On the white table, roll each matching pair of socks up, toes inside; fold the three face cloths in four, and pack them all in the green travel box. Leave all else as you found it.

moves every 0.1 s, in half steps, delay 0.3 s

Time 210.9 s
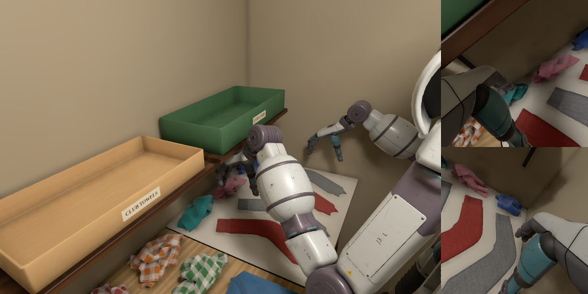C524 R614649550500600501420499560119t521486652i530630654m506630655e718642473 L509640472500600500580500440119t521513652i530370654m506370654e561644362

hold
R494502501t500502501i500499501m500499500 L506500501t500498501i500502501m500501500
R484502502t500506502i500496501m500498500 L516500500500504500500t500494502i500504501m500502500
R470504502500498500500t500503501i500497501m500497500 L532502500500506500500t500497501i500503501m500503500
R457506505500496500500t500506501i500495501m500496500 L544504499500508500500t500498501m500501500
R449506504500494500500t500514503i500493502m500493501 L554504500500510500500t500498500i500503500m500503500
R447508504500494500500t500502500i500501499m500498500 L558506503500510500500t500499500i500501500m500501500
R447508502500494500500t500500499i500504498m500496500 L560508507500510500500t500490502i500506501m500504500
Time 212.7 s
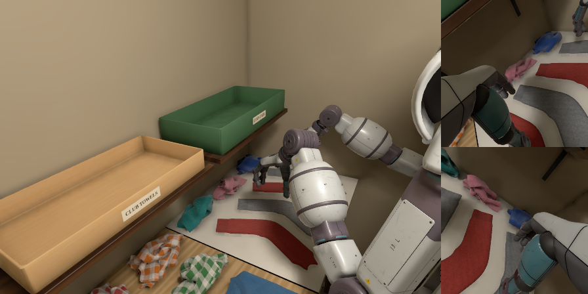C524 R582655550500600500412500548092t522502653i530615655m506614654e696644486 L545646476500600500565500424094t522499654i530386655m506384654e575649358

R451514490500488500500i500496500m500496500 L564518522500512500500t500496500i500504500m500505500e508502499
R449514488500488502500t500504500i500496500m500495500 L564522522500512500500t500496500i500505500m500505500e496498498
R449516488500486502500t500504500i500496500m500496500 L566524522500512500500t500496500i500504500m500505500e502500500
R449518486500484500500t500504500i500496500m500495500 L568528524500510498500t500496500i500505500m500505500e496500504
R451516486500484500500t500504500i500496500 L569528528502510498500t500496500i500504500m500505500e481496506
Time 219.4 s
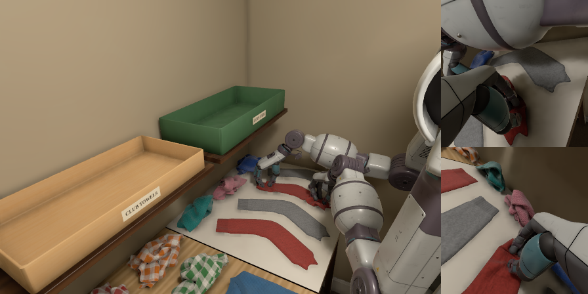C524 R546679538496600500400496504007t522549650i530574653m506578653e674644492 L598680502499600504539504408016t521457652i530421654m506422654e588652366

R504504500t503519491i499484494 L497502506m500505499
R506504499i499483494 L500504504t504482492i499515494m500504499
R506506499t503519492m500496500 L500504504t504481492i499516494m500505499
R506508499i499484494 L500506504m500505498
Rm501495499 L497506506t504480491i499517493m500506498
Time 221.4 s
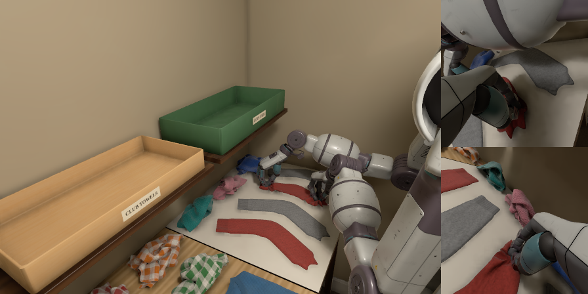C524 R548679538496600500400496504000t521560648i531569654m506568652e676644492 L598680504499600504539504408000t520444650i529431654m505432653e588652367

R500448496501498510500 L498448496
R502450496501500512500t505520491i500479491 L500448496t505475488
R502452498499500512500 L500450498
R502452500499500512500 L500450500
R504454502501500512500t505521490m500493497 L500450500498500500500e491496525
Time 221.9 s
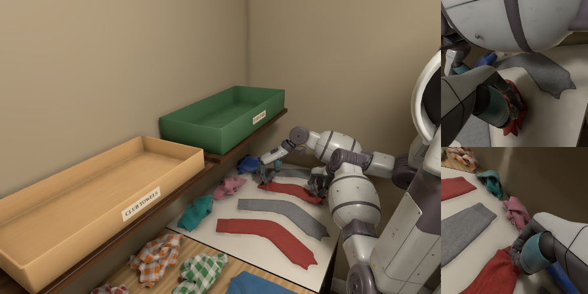C524 R547670537490599501401490503000t520560648i528570654m506568652e679644492 L597671503499600504539504408000t521444650i533435653m505432653e587652369

R504454500500500514500 L502450500496500500500e491496529
R506454503500500514500i501478491 L506450501496500500500
R506454503500500514500m501493497e509502491 L506450503494500499500
R505460505501500512500 L506456501494500497500m501510496
R504470502499500510500t505520490m501494498 L504464500
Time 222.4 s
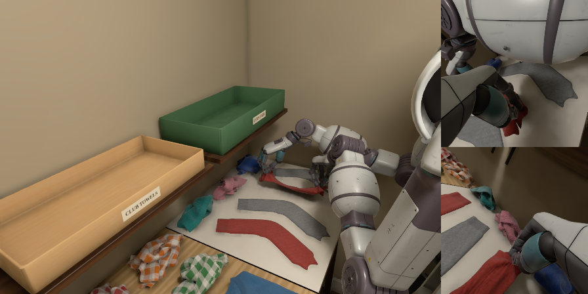C524 R547658537478598501402478503000t519560649i528570654m505567652e682644492 L597658503499600503539503408000t521443650i533435653m505432653e586651375

R502484500499500506500i496479490 L502480500t505474488
R502494500 L502492500498500500500
Rt504521490i497478490 Lm501510495
R500502500m501494497 Lt505474487i496516492
hold
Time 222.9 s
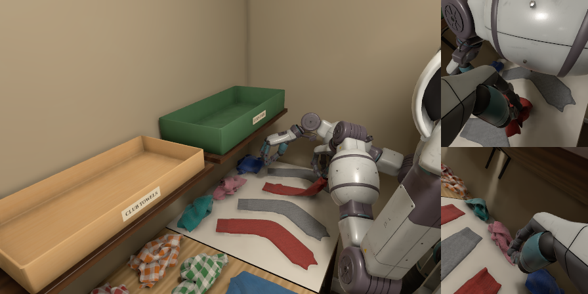C524 R548649538470595501405470503000t520561649i529570654m506565652e683644491 L598649503500600500539500408000t521443651i533436653m506432654e586650381

R500500500t507521489m500494497 L500500500
Rt506516492i505480492m500496498 Li496517492
Rt505509495i505485495m499499499
Rt503501498i504490497m500502500
Rt501494501i501496499m499504502
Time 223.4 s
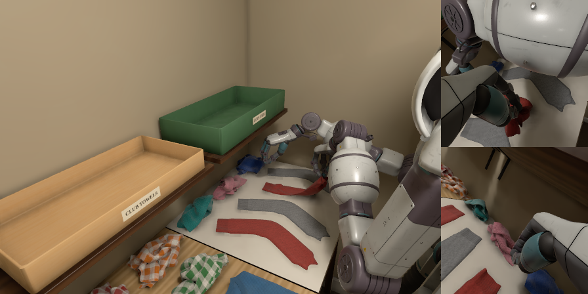C524 R548649538470595501405470503000t519561649i526571655m505565653e683644491 L598649503500600499539500408000t520443651i533436653m505432654e586650381

Rt500489503i500500501m499506503
Rt500490503i500502501 L500502500
R502504498500502498500t501489502i500504501m500503501 L500504498
R502508498t500490501i500505500m501503500 L498508496
R502512496500502496500t500493501i500503500m501501500 L499510494
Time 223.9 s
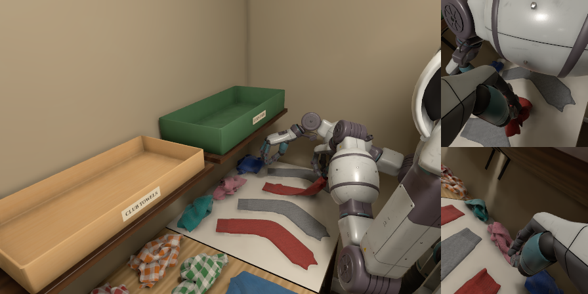C524 R548649538470595501405470503000t520552651i531570655m504571655e683644491 L598649503500600500539500408000t520443651i531435653m505432654e586650381

R504514496501504494500t500493501i500504500m501504500 L499512494
R504514496499504494500t501496501m501502500 L500514496
R504516496498504496500t501495501i499504500m500505500 L500516496
R504516498500502496500t501499501i499501500m500502500 L499516494
R504516496501502494500t500496500i499504499m500504499 L499516494
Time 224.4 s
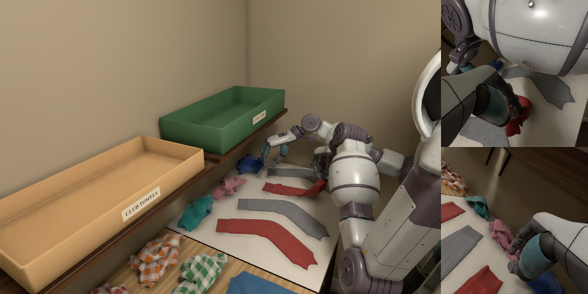C524 R549652537473596502404473506014t520541652i531575656m505575655e684644490 L598652502500600499539500408000t520443651i531435653m505432654e586650379

R502514496499504494500t500499500i500501499m500501499 L499514494
R502518496499504494500t500497500i500503499m501504499 L500514496
R504520496499504494500t501499501i500501500m501501500 L498516496
R504518496501502494500t501496500i500504500m500505500 L499516494
R504516496501502494500t500499500i500502500m500501500 L499516494
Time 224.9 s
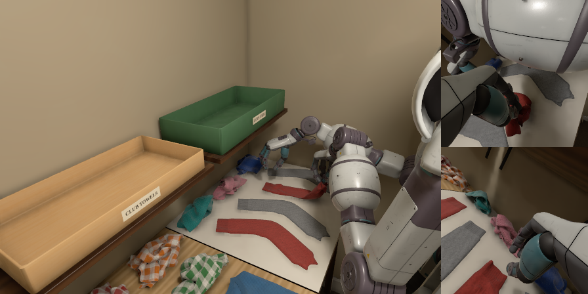C524 R550656537478597502403478509021t521537653i530579655m505578654e683645489 L598655501500600499539499408000t520443651i531435653m505432654e587651376

R505518495501502494500t500496500i500505500m500504500 L501516494
R504520496499504494500t500499500i500501500m500501500 L499518494
R504520496499504492500t500496500i500504500m500504500 L499520494
R504518496499504492500t500499500i500501500m500501500 L499522494
R505518495499504492500t500496500i500504500m500504500 L501522494
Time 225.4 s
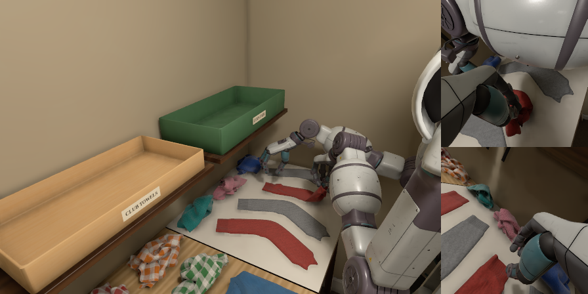C524 R552661536483599502402483511030t521533653i530583655m506583654e684645488 L598660499500600499539499408000t520443651i531435653m505432654e587651372

R505520493499504492500t500499500i500501500m500501500 L499522492
R505520495499504492500t500495500i500504500m500504500 L499522494
R505522495499504492500t500499500i500501500m500501500e493504489 L499520494
R502526496499502494500t500496500i500504500m500504500e493504489 L499516494
R502528496499502494500t500499500i500501500m500501500 L498512496
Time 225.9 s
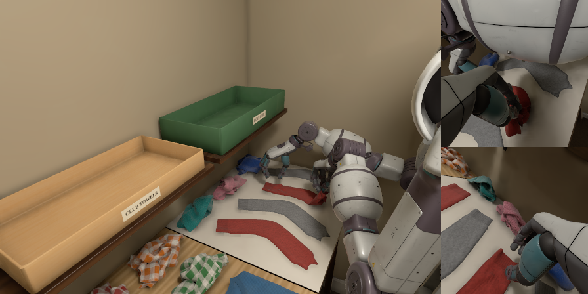C524 R553666534490599501402490515036t521530653i530586655m506586654e683646487 L597665498500600499539500408000t520443651i531435653m505432654e587652368

R502532498501500494500t500496500i500504500m500504500 L500510498
R500534500501500494500t500493500i500506500m500506500
R500534502t500490500i500509500m500509500
R500528500
R500518498500500498500
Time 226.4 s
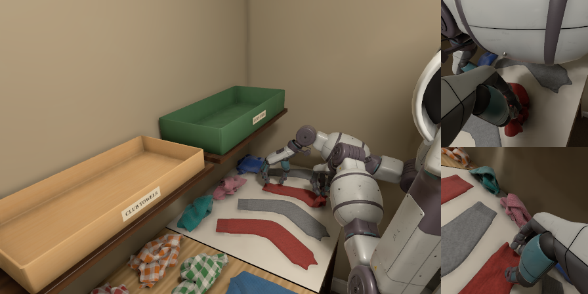C524 R554673534495600501401495516046t521525653i530592655m506591654e682646485 L597668497500600499539500408000t520443651i531435653m505432654e587652366

hold
hold
R500500500
hold
hold
